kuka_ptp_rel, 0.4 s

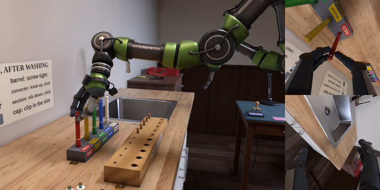R joints 20 -22 137 0 -109 2, 393 -338 201, 67 -27 -70, 64 -26 72, 126, tips 0 -75 146, 12 74 147, -12 74 147. L joints 7 32 64 -33 -96 -41, 707 371 142, 47 15 -87, -70 66 -27, 10, tips 0 14 145, 12 -13 147, -12 -14 146. Torso joints 830. Base. Camera 306 1034 365, 27 -94 -20, -96 -28 2

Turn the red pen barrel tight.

R: PTP_REL {A1 -0.04, A2 -0.06, A3 0.07, A4 -0.01, A5 0.01, A6 0.04}
L: PTP_REL {A1 4.04, A2 -4.17, A3 6.79, A4 4.13, A5 13.74, A6 -27.22}
L: GRIP(5.7)
L: SET_thumb({thumb_x 0.0, thumb_y 2.0, thumb_z 0.1})
L: SET_index({index_x 0.0, index_y -0.5, index_z 0.2})
L: SET_middle({middle_x 0.0, middle_y 4.0, middle_z 0.1})
